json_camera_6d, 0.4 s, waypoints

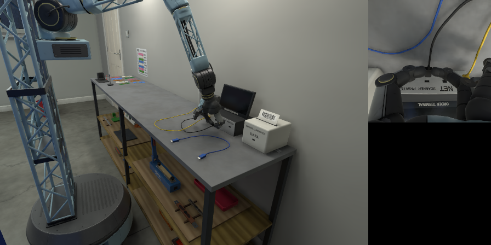R 159 14 1111, 24 77 59, -57 -38 73, 10, tips 0 -20 158, 30 124 157, 0 14 160, -30 125 156. Camera 480, 2 -92 -38
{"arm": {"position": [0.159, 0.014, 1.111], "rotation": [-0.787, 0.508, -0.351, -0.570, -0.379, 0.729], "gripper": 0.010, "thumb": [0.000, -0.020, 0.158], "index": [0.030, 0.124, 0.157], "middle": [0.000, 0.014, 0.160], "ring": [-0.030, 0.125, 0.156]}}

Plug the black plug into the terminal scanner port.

{"arm": {"position": [0.174, 0.010, 1.118], "rotation": [-0.784, 0.510, -0.354, -0.576, -0.385, 0.721], "gripper": 0.000, "thumb": [0.000, -0.004, 0.149], "index": [0.030, 0.124, 0.157], "middle": [0.000, -0.011, 0.144], "ring": [-0.030, 0.126, 0.156]}}
